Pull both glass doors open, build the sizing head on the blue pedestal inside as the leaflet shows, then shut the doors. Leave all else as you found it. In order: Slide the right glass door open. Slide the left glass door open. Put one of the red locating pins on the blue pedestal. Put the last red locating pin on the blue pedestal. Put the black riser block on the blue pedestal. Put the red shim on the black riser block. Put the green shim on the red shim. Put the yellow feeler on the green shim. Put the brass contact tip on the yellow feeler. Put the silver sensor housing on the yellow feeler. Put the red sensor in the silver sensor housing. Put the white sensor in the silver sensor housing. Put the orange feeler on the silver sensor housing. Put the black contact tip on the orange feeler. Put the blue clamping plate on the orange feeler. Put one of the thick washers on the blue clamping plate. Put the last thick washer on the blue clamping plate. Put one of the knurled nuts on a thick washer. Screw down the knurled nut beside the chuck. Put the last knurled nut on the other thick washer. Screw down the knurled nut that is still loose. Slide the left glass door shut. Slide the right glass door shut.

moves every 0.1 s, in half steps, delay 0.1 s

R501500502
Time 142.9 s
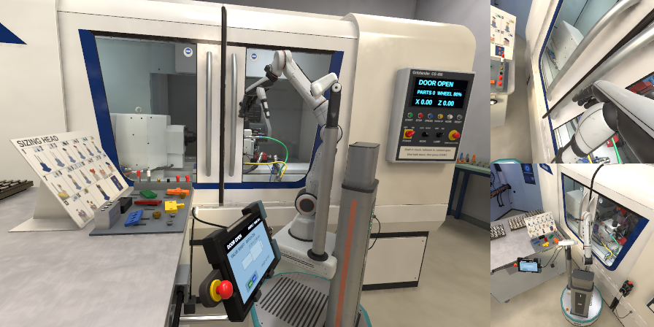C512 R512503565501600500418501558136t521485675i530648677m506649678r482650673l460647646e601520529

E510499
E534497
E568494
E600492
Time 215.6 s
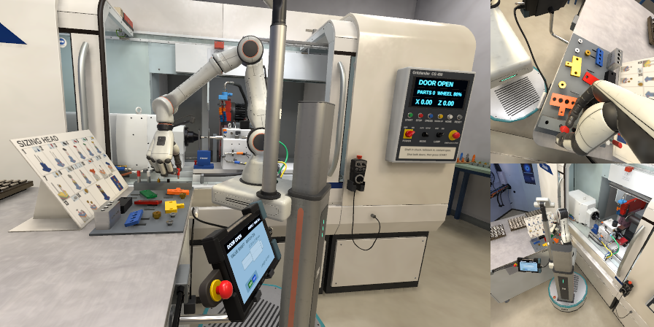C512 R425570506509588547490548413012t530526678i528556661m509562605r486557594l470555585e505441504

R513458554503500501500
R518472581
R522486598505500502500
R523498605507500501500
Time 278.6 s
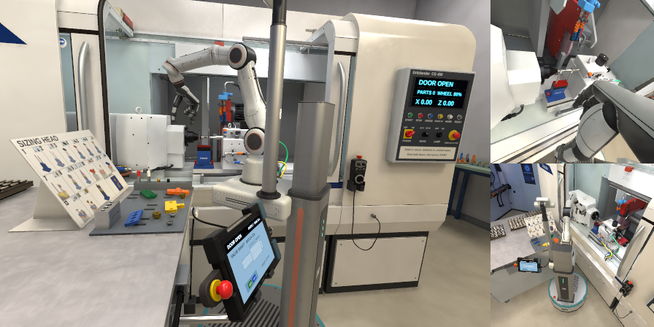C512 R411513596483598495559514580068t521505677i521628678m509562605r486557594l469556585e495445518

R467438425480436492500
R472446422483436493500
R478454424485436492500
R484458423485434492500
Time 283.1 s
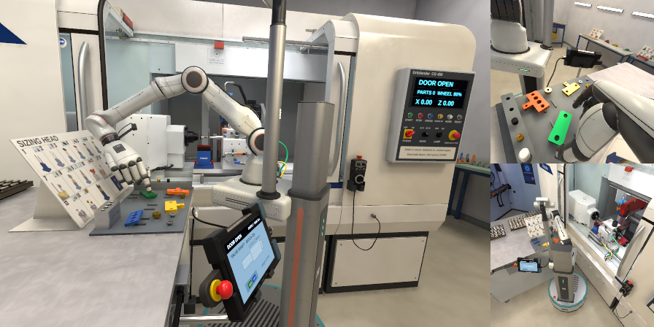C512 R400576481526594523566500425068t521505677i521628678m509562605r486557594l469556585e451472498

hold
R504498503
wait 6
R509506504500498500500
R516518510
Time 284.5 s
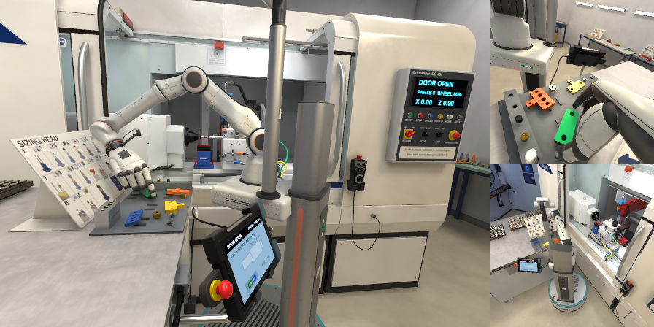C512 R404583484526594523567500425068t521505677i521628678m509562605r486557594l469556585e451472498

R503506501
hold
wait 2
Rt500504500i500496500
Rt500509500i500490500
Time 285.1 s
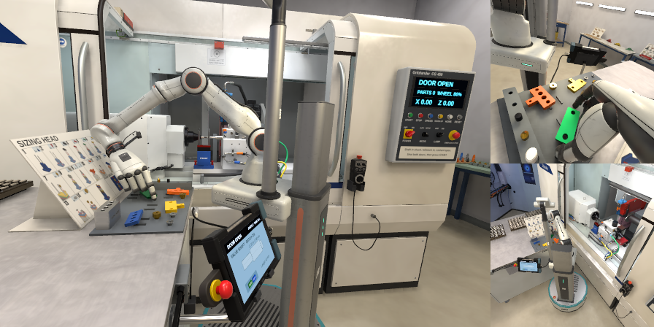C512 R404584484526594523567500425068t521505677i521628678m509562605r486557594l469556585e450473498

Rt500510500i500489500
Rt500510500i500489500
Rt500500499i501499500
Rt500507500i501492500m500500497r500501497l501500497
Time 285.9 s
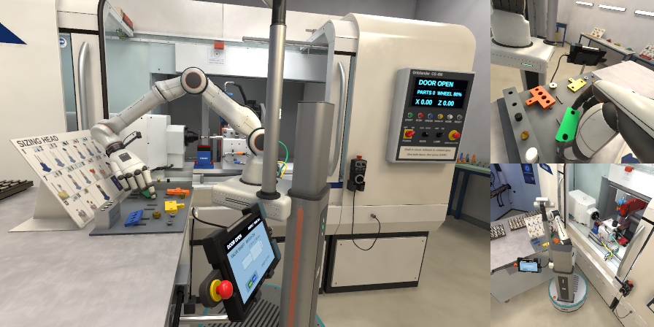C512 R404584484526594523567500425056t521513677i522618678m509561600r486557589l470556581e450473498

R503494501m500500496r500501496l501501497
R503490501m500500496r500501496l500501497
R503482501m500500496r500501496l500501497
R503472501m500500496r499501496l500501497
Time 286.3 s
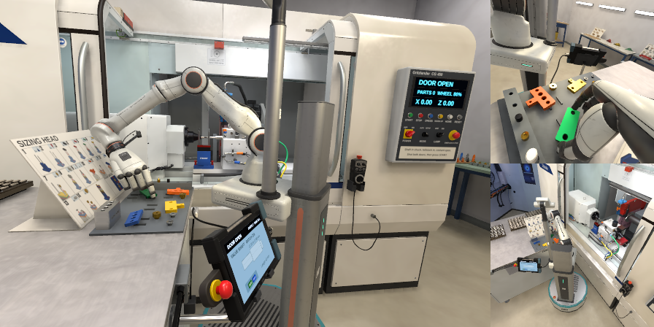C512 R404583484526594523567500425056t521513677i521618678m509561594r486558584l470558576e450472498

R502466499m500501497l500501497
R502466499m500502498r499502498
R503472501
R504478500m500502498r500502498l500500499
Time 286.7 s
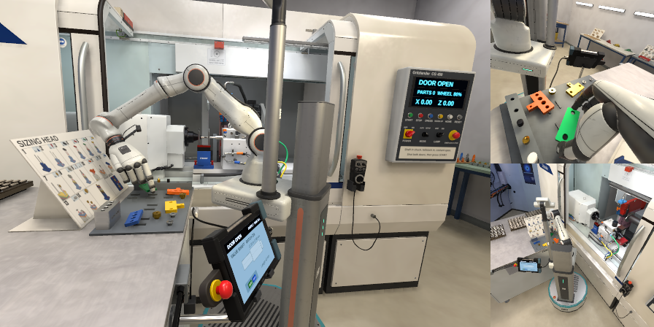C512 R404577484525594523567500425056t521513677i521618678m509563590r486559581l469559573e453470499

R503484501
hold
hold
hold
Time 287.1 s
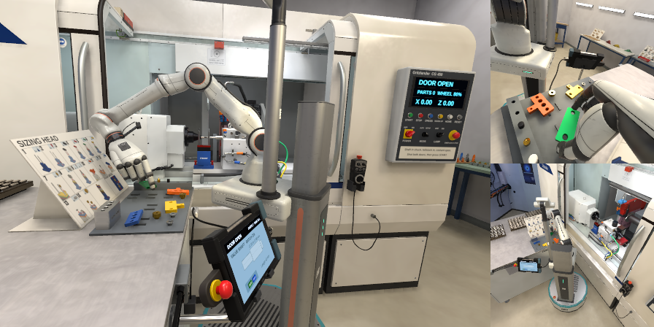C512 R404574484526594523567500425057t521513677i521618678m509564589r486560579l469559572e454469499

hold
hold
R503478501
R504454503501502502500
R501428511505510506500
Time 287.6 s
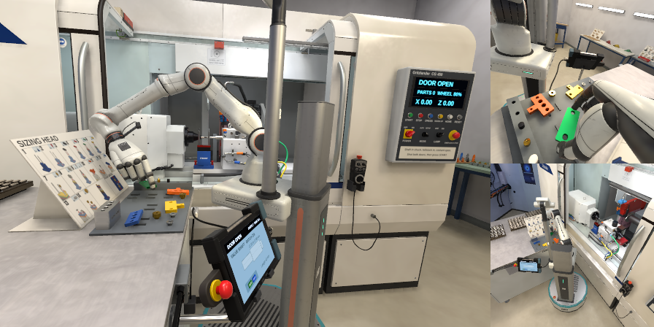C512 R404573484526594523567500425057t521513677i521618678m509564589r486560579l469559572e454469499

R500412522509520509500
R497396539514536515500
R495388554521550519500
R493386557525556519500
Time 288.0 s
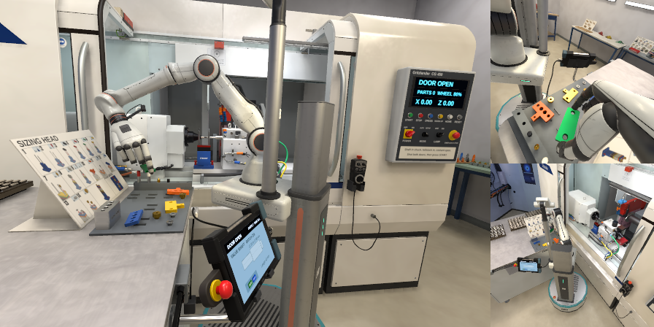C512 R403555489522594526554510416057t521513677i521618678m509564589r486560579l469559572e464459502

R492386560529560519500
R493392557529560514500
R494392559530560512500
R495400558529560508500
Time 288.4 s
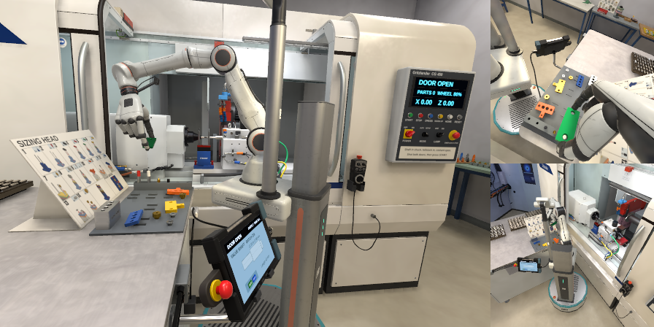C512 R400531502524591535510533406057t521513677i521618678m509564589r486560579l469559572e480449506

R497404557526564507500
R503410556521564507500t502519499r500501500
R507416555520564508500
R512422552518564509500
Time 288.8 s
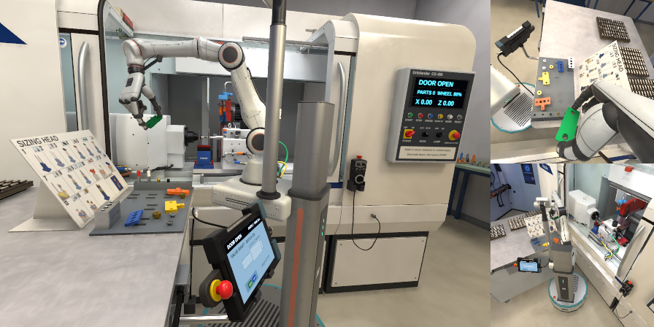C512 R400510514536586537465549420057t521513677i521618678m509564589r486560579l469559572e487446508

R515428548515564508500
R518434549515566508500
R517440547515566508500
R519446547513564509500
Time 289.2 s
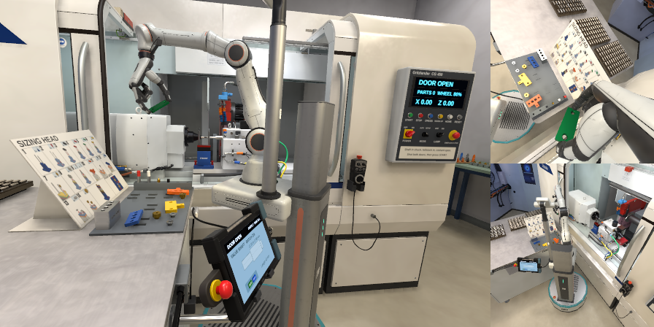C512 R402496523546585527433553449057t522513677i521618678m509564589r486561580l469559572e493444509

R518450549513564509500
R519456551513566507500
R517460552510566506500
R514466551508566507500
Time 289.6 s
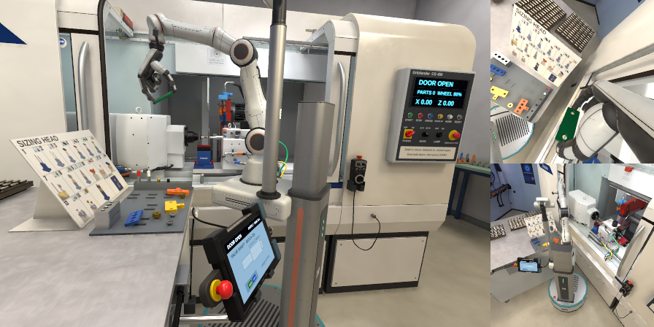C512 R406483534550586507413550500057t522513677i521618678m509564589r486561580l469559572e498443510

R513470554509566509500
R515476553507566510500
R515480553508566512500
R515486557510566511500
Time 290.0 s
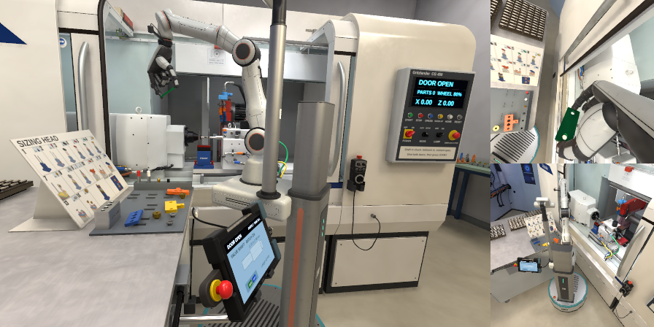C512 R408477543544589490420544540057t522513677i521618678m509564589r486561580l469559572e501442510

R515490557509566509500
R515496562509566509500
R516502564509566509500
R517508565509566509500
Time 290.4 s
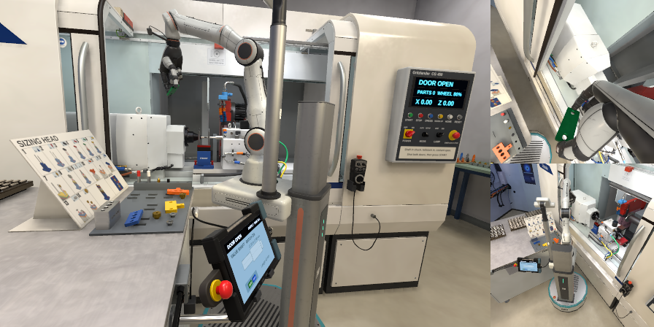C512 R410475556525594475452534581057t522513677i521618678m509564589r486561580l469559572e503442511

R517514570509566509500
R518518572512566510500
R519522573513566509500
R521528574513566507500
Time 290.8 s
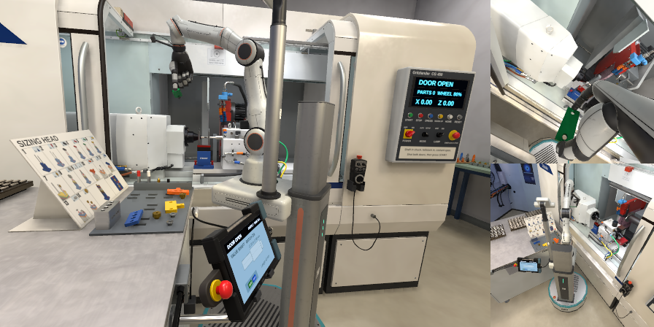C512 R412478572503596474496526596057t522513677i521618678m509564589r486561580l469559572e504442512

R524536575513566507500
R529544577514566506500
R533548575516564505500
R536556578520566504500
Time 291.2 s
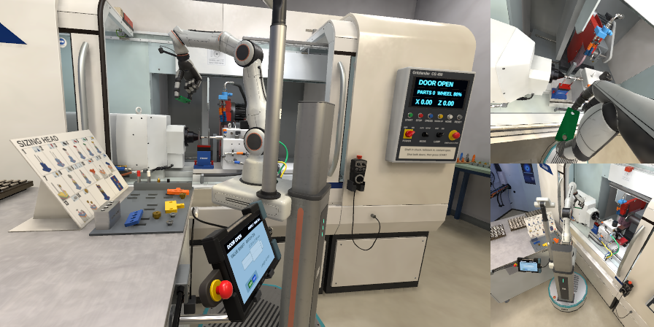C512 R417485589486598486542519589057t522513677i521618678m509564589r486561580l469559572e502442514

R541562578521566503500
R545570578521564501500
R551576580521564498500
R550578582522564496500
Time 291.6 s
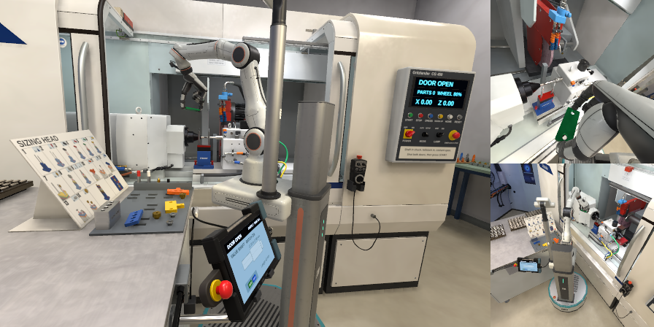C512 R425498607481598509579510560057t522513677i521618678m509564589r486561580l469559572e498444519

R546578584521562494500
R534570590517548494500
R519558593511534495500
R508542583507518496500
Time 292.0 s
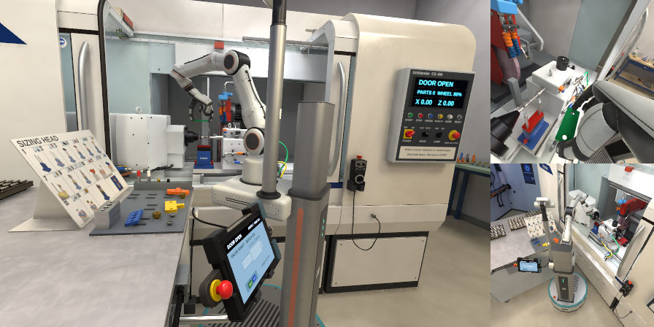C512 R434514627492595529598502522057t522513677i521618678m509564589r486561580l469559572e488450530

R499526565504506498500
R498514546
R498508532
R498504514
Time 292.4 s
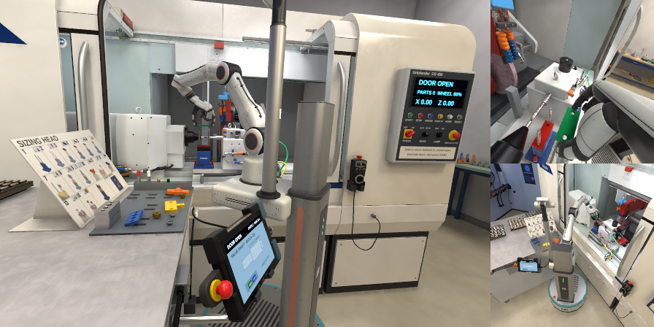C512 R435521643496595532599499513057t522513677i521618678m509564589r486561580l469559572e480458541

hold
R501498497503500501500
hold
hold
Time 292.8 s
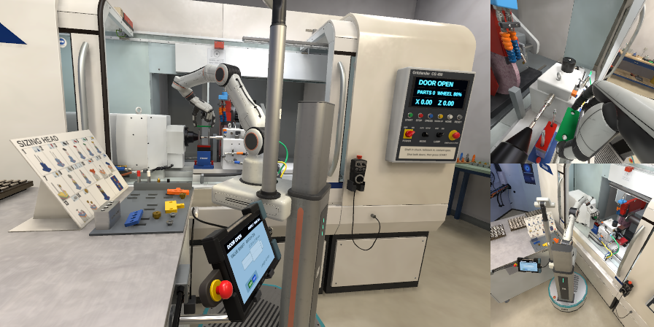C512 R435522645496594533599500513057t522513677i521618678m509564589r486561580l469559572e479459542

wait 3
R501498497
hold
hold
Rt500519498
hold
hold
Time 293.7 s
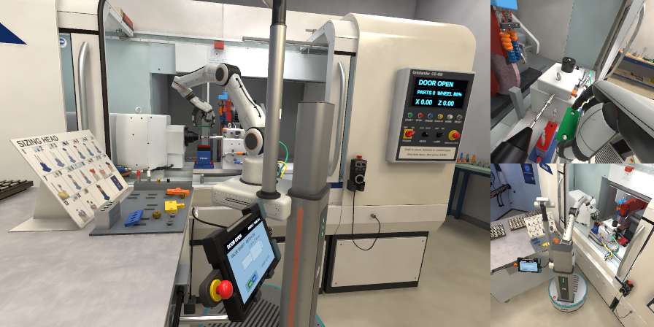C512 R434522645496594533599500513057t522513677i521618678m509564589r486561580l469559572e479459542

hold
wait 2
R500498513
R497498530
R495500545
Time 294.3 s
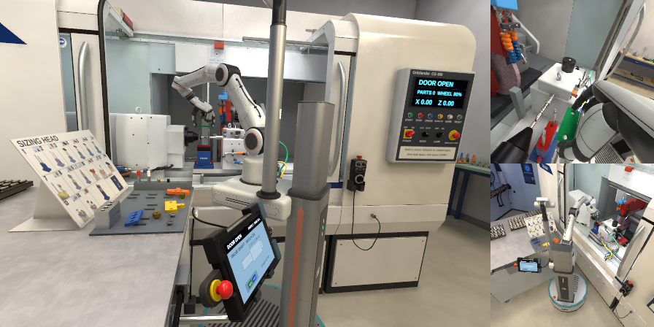C512 R434522646496594533599500513057t521513676i521618678m509564589r486561580l469559572e479460543

R495500552500500500500
R495506545
R497510530
R500512513
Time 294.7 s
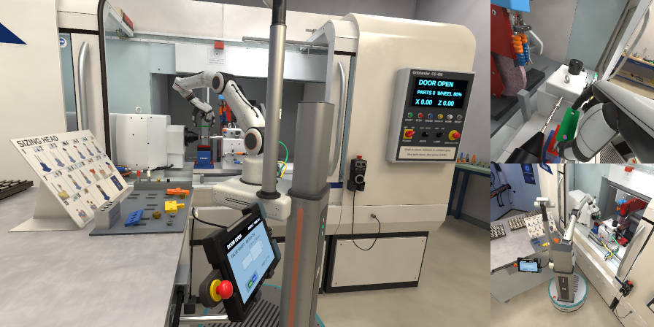C512 R433523656496595532599499513057t521513676i521618678m509564589r486561580l469559572e474468551

R501514502
R501516497
R501514497500498500500
R501516497
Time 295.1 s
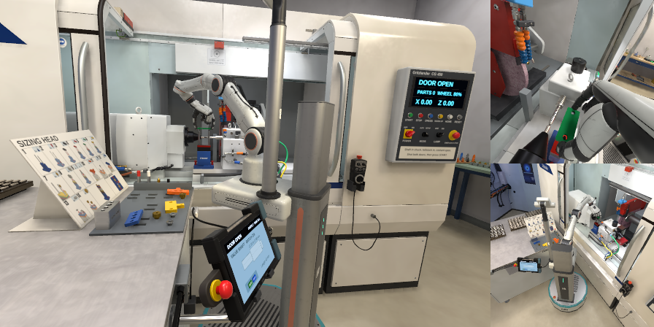C512 R433526658496594533599499513057t521513676i521618678m509564589r486561580l469559572e474470552

R502518499
R502526499
R502536499
R501544497
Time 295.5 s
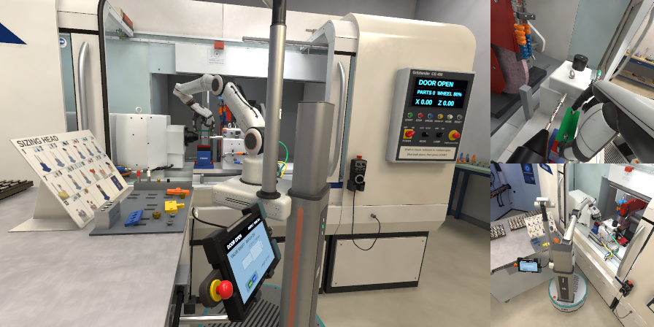C512 R432531658496595532599499514057t521513676i521618678m509564589r486561580l469559572e474470552

R503546496
R501548497
R501550497
R501550497
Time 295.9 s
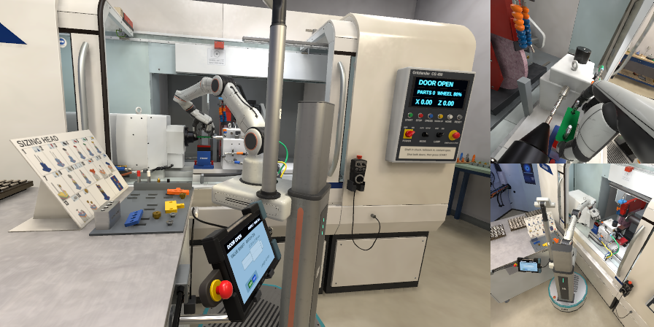C512 R432542658496595532599499514057t521513676i521618678m509564589r486561580l469559572e473470553

R501546497
R502534499
R502518499
R503510496
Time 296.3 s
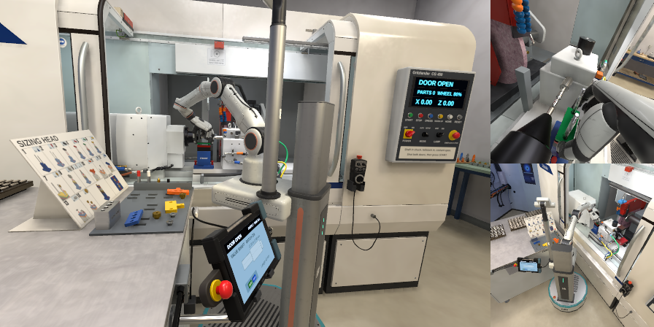C512 R432552658496594533599499514057t521513676i521618678m509564589r486561580l469559572e472472554

R501506497
hold
hold
hold
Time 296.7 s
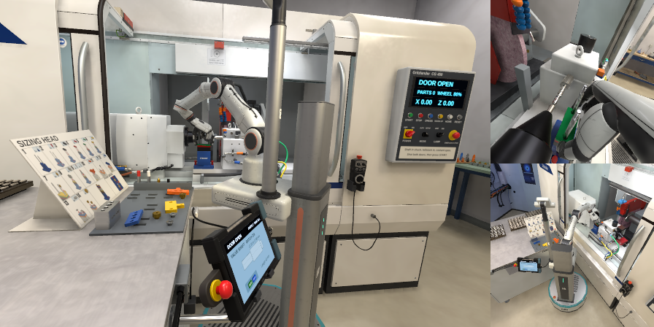C512 R432554658496595532599499514057t521513676i521618678m509564589r486561580l469559572e472472554

Rt501509500i501491500
Rt500501500i500500501
Rt500499500i500501500
Rt500498500i500501500
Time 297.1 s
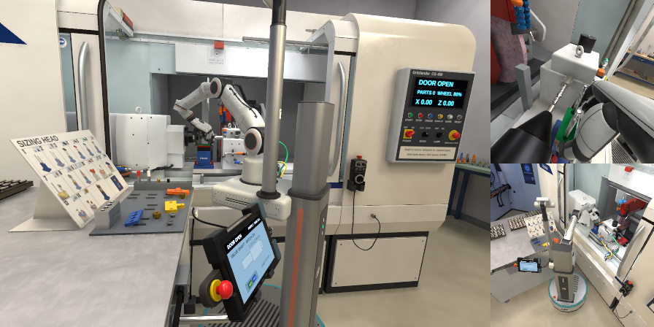C512 R432554658496595532599499514058t522513676i521620679m509564589r486561580l469559572e472472554

Rt500498500i500501500
Rt500497500i500502500
Rt500493500i500507500m500498506r500497504l501498504
Rt500494500i500506499m500497510r500495505
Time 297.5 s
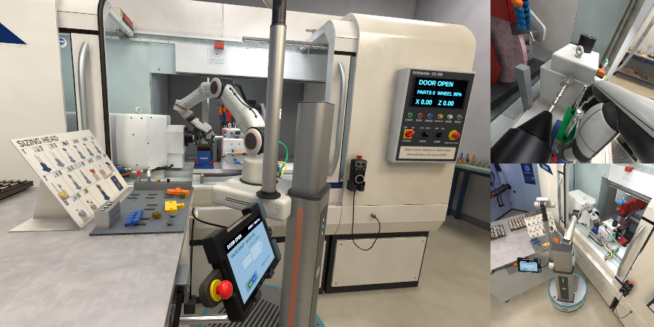C512 R432554658496595532599499514061t521510676i521622679m509564589r486561580l469559572e472472554

Rt500497500m500497511r500498508l501498508
Rm500500509r500499505l501499506
R504498491m500501506r500500504l500500504
R505494479m500501504r500500503l500500502
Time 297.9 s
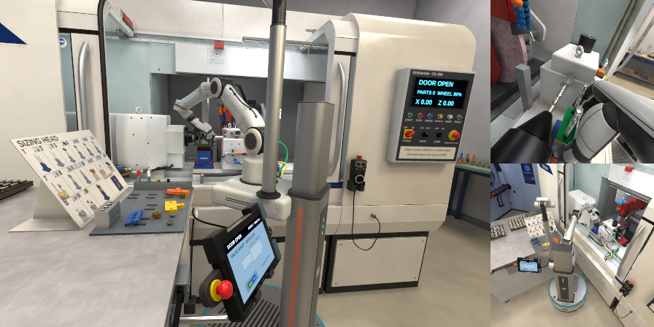C512 R432554658496595532599499514068t521505676i521628678m509561601r486557588l470556580e472472554

R507486456r500500503l500500503
R510480430r500500503
R511478419r500500503
R512478420l501499501
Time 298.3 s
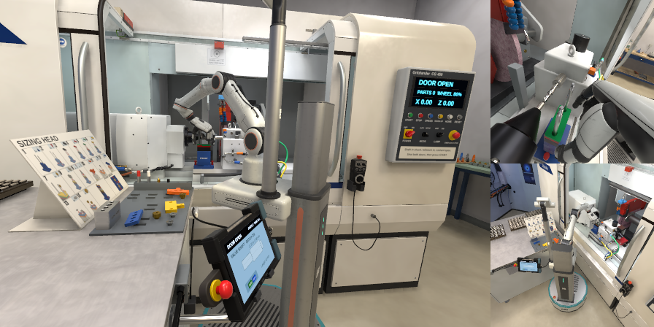C512 R433552652496594533599500514069t521505676i521628678m509562605r486557591l469556583e475465548

R511482428
R509484437
R507490456
hold
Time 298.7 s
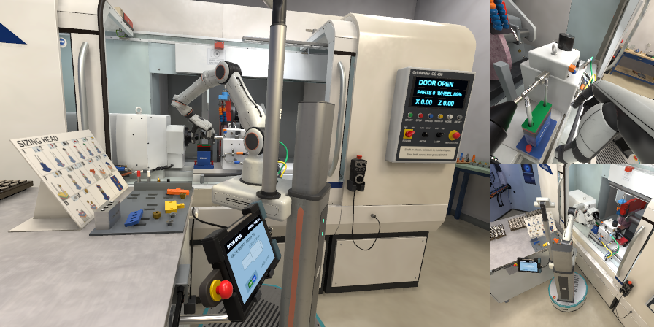C512 R436548634496594533599500514069t521505676i521628678m509562605r486557593l470555585e480457538

R503498496
hold
hold
R501514502510502502500
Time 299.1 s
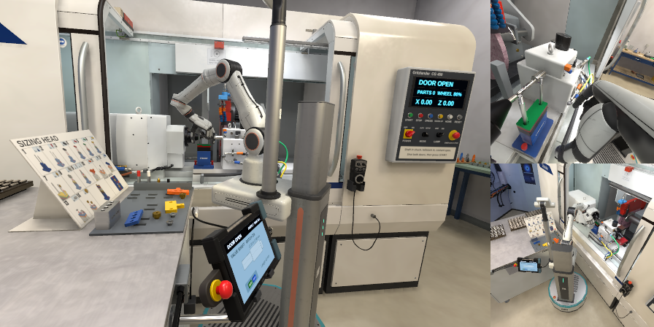C512 R436547632496594533599499514069t521505676i521628678m509562605r486557593l470555585e481456537

R501530506521500503500
R500548509531500505500
R502556513538500505500
R501562515541500506500
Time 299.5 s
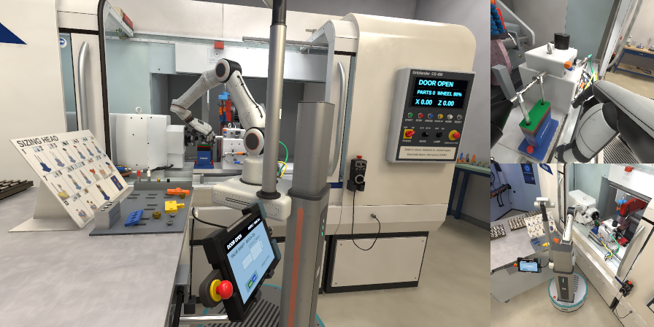C512 R436553634495589545599499513069t521505676i521628678m509562605r486557593l470555585e480456536

R499566521539500507500
R496558529530500505500
R496550538518500505500
R495542545508498503500
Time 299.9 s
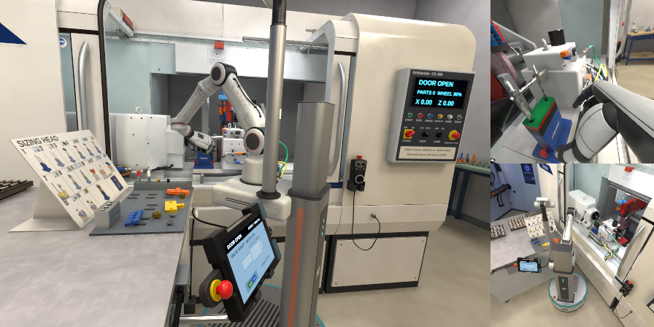C512 R435566640491573568599500513069t521505676i521628678m509562605r486557593l470555585e474460538

R496536547
R496524547
R496514542500500500500
R496508533
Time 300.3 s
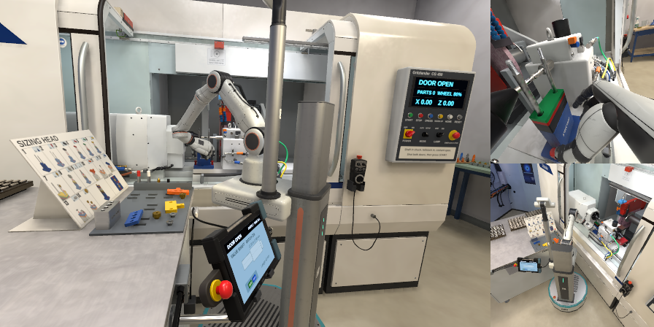C512 R434574650490571570599500513069t521505676i521628678m509562605r486557593l470555585e470468545

R497504521
R501500511
hold
hold
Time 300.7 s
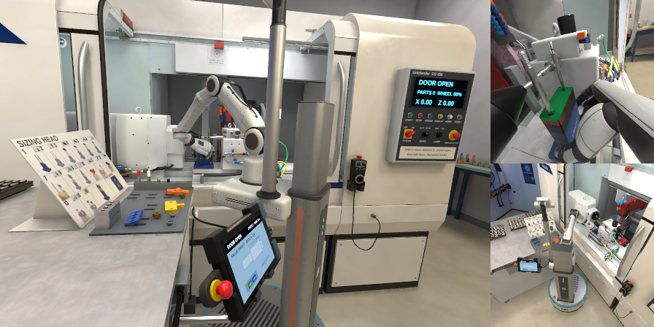C512 R433576656490571570599500513069t521505676i521628678m509562605r486557593l470555585e468471549

hold
Rt500507500i500493500
Rt500512500i500488500
Rt500513500i500487500
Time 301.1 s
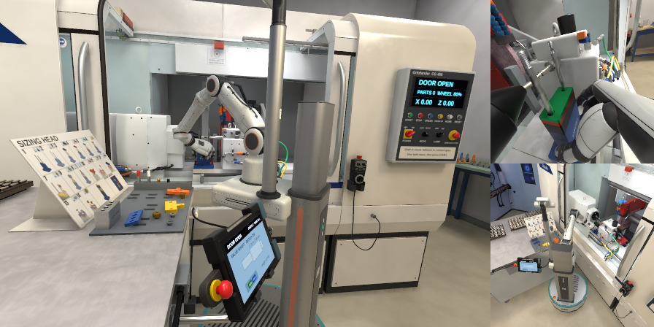C512 R433576656490571570599500514063t521508676i521623678m509562605r486557593l470555585e468471549

Rt500511500i500499500
Ri501489500m500500499r500500499l500500499
Rt501522498i502476498m500500495r500500496l501500496
Rt502532496i503464495
Rm500500495r500500496l501501496
Rt502534495i503465495m500500496r500500496l501501496
